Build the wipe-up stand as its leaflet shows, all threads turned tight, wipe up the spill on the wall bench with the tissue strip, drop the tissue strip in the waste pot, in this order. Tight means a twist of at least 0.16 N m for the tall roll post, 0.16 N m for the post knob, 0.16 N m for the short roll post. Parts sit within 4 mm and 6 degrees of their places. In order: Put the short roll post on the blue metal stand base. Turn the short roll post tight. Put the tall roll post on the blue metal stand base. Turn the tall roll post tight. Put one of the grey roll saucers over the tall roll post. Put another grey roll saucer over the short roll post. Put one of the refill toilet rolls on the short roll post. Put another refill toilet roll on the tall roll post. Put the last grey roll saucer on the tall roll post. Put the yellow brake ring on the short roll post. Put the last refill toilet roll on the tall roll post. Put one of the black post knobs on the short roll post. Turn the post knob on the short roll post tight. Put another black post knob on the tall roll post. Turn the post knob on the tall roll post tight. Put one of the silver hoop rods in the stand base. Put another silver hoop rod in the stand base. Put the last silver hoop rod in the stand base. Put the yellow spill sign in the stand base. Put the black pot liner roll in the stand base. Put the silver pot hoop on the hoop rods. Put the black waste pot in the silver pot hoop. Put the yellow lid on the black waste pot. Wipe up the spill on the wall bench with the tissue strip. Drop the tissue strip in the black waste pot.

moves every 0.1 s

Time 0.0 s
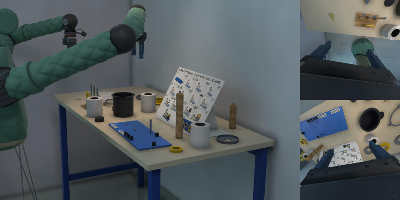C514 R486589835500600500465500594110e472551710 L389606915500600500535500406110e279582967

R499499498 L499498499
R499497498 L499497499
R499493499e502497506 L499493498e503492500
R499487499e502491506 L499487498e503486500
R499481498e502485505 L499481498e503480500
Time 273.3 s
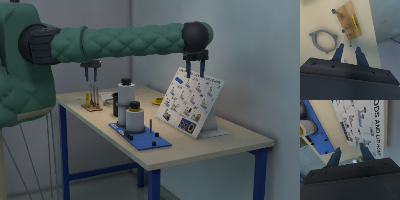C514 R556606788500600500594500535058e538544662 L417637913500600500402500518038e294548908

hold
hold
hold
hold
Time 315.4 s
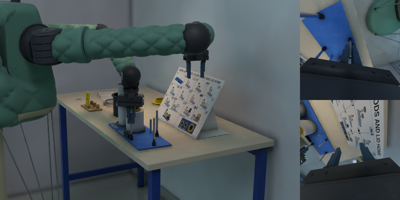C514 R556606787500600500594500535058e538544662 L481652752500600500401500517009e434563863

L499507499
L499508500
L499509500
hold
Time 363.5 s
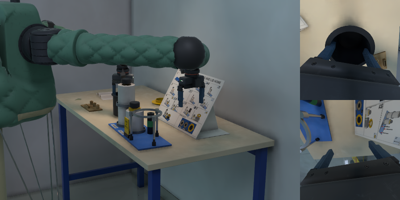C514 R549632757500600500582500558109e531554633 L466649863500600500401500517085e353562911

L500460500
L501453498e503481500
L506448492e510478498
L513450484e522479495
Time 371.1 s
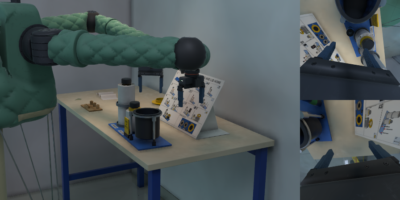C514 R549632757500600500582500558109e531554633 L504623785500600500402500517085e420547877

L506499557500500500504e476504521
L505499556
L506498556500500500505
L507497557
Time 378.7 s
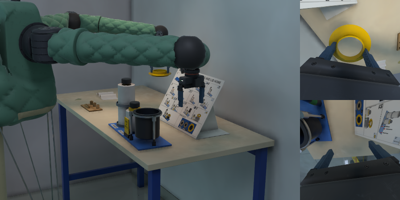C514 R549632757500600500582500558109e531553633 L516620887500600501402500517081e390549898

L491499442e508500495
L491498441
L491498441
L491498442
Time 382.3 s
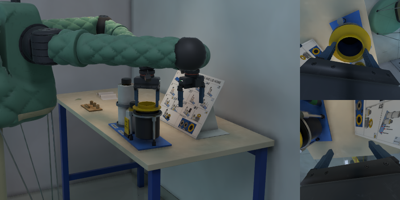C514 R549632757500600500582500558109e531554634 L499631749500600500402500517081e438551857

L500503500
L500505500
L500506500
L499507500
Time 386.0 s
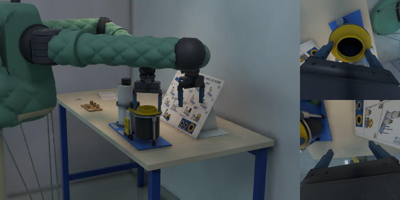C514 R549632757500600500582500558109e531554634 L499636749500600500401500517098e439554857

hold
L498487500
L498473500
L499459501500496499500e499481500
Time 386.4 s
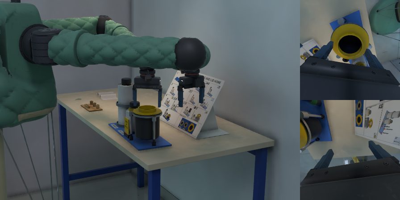C514 R549632757500600500582500558109e531554634 L499630749500600500401500517098e438552857

L498451502500492500500e497476502
L495446509500489500500e492472507
L490450518500488500503
L485461532500487500500
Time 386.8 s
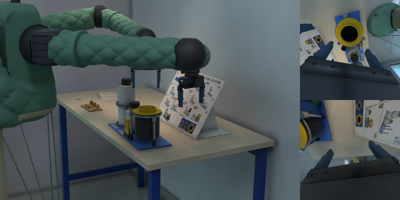C514 R549632757500600500582500558109e531555634 L497609755500600500400500501098e434539861

L480474544500486500500
L477489551500487500500e466497536
L476499553500487500500e463501537
L475506553500487501500e461507537
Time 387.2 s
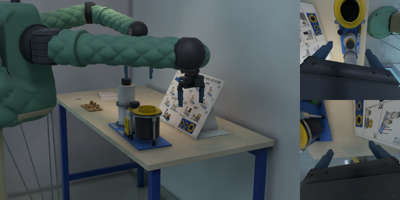C514 R549632757500600500582500558109e531554634 L488606776501600500402501482101e419535877

L475509552500487501503e460509535
L476510552500488500500e459508532
L477509552500488500500e457508531
L476509553500487500500e455511530
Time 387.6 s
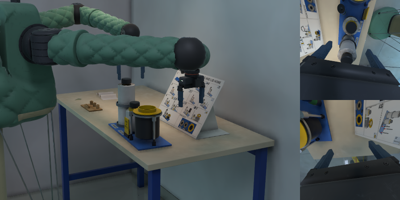C514 R549632757500600500582500558109e531554633 L479610797500600500407500464104e400537891

L476509553500487500500e454509527
L476509553501487500500
L476509554501487501503
L477509552500487501500
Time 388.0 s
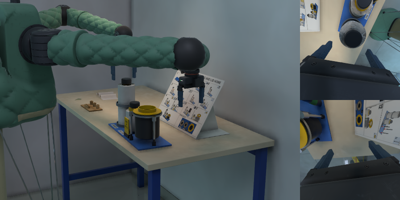C514 R549632757500600500582500558109e531555633 L469614820500600500415500447107e379540902

L478510553500487500504e455510517
L479510554500487500500e455508515
L480509555500487500500e457508512
L480510556500487500500e456511511
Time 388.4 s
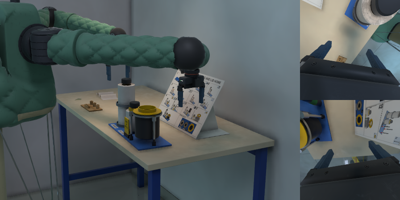C514 R549632757500600500582500558109e531554633 L461619842500600499426500432108e358543909

L481509555501487500500e459511509
L482509555501487500500e464508506
L484508552500488500500e469508504
L489505534500492500500e482505502
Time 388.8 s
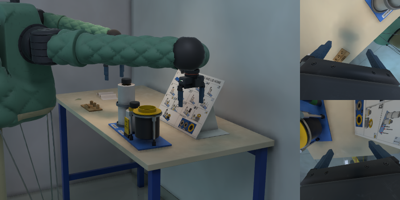C514 R549632757500600500582500558109e531555633 L454623864500600499440499420108e340546912

L495501512e496505501
Le505503500
hold
hold
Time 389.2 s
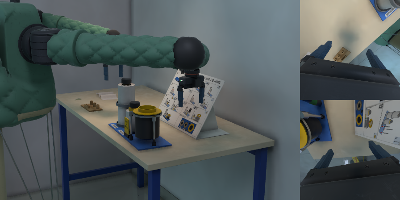C514 R549632757500600500582500558109e531554633 L454623865500600500440500420108e338547912

hold
hold
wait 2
L494503522500495500500
L488507545500490500500
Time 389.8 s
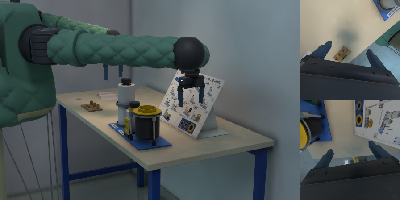C514 R549632757500600500582500558109e531554633 L453624870500600500444500417108e337547913

L484510558500487500500e475506501
L485510557500487499500e480505500
L487509556501487499500e484506500
L487509557501487500500e486507500
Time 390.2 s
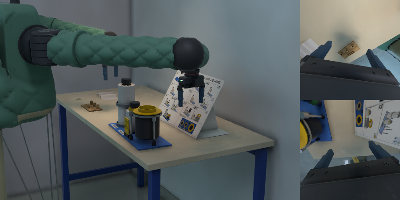C514 R549631757500600500582500558109e531555633 L447629894500600500460500408108e324550913

Re503498506 L489509556500487500500e492506500
L489509558500487500500
L490508558500487500500
L489511557501487500500
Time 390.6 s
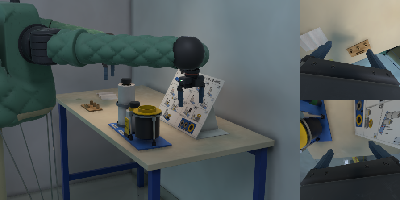C514 R549632757500600500582500558109e531554633 L443633918500600499478499402108e319552913

L490509556501487500500e502505500
L490509556501487500500
L491508556501487500500
L491509557501487500500
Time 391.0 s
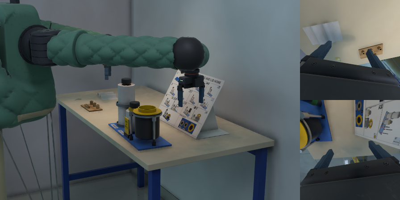C514 R549632757500600500582500558109e531555633 L439637942500600500497500400108e318554913

L491510555501487499500e515506501
L491512556501487499500
L491517552501487500500
L491526548500487500500
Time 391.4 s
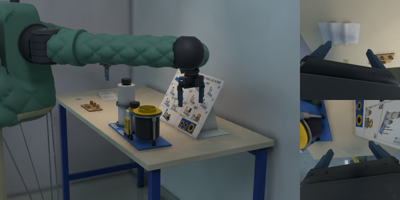C514 R548632757500600500582500558109e531554633 L435644964500600499515500401108e322557913

L495533535501488500500
L496538523501489500500e528518500
L498535511501492500500
L499526505501494500500
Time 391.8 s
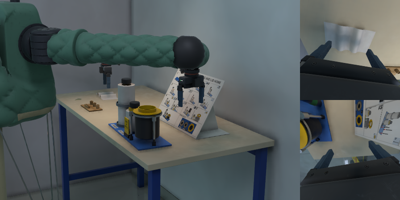C514 R549632757500600500582500558109e531554633 L434659974500600499529500404108e328563913

L499518501501495500500
L500510500
L500503500
hold
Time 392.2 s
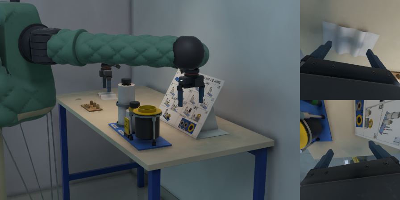C514 R548632757500600500582500558109e531554633 L434664974500600500532500405108e330566913

hold
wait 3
L500498498
hold
hold
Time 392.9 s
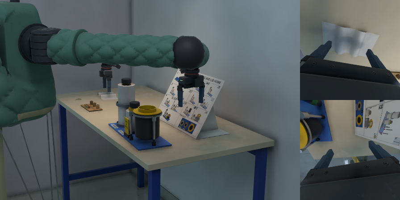C514 R548632757500600500582500558109e531554633 L434664974500600500532500405108e330566913

hold
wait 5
L499511500500499500500
L498523501
L498525500
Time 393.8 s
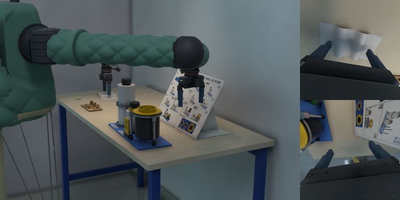C514 R549632757500600500582500558109e531554633 L434670974500600500533500406108e331569912

L499517500
L499508500
hold
hold
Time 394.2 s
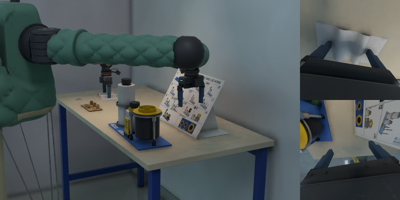C514 R548632757500600500582500558109e531554633 L434674975500600500533500406108e332571912

L500498498500500499490
L500498499500500500490
L499498499500500500490
L499498499500500500490
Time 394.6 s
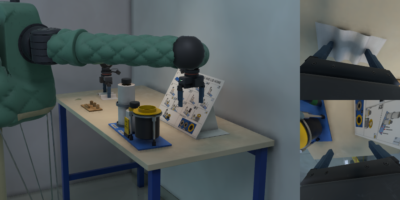C514 R549632757500600500582500558109e531554633 L434673975500600500533500406089e332571912

L499499499500500500490
L500498499500500500490
L499498499500500500490
L499498499500500500490e512500499
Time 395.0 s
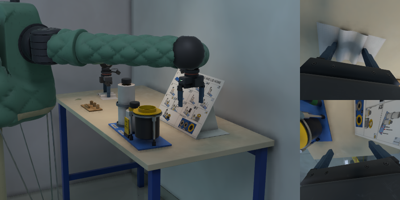C514 R548632757500600500582500558109e531554633 L434674975500600500533500406077e332571912

L499498499500500500490e511502499
L500497499501500500490e510504499
L499498499500500500490e511505499
L500498499500500500490
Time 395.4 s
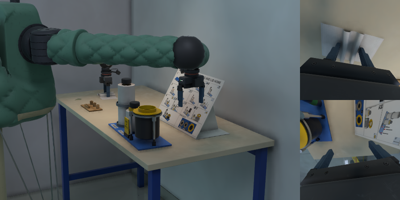C514 R549631757500600500582500558109e531554633 L434673975500600500533500406057e332570912

L500498499500500500490
L500499499500500500490
L499498499500500500490
L499498499500500500490
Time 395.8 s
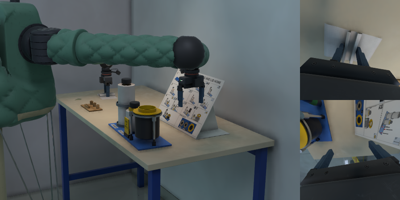C514 R549632757500600500582500558109e531554633 L434674974500600500533500406037e333570912

L499497499500500500490
L500498499500500500490
L500498499500500500490
L499498499500500500490
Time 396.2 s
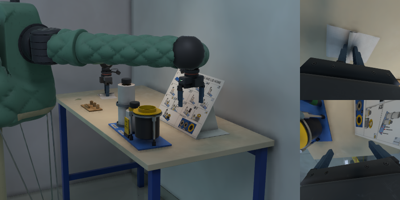C514 R548632757500600500582500558109e531554633 L434674974500600500533500406017e333570912

L499498499500500500496
hold
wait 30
L499498499501500500493
L499498499501500500493
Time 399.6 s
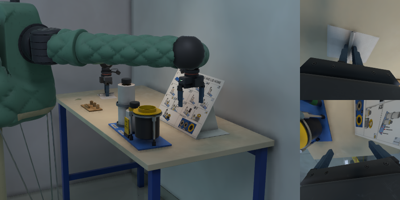C514 R549632757500600500582500558109e531554633 L434674974500600500533500406014e333570912

L499498499500500500493
L499498499500500500495
hold
hold
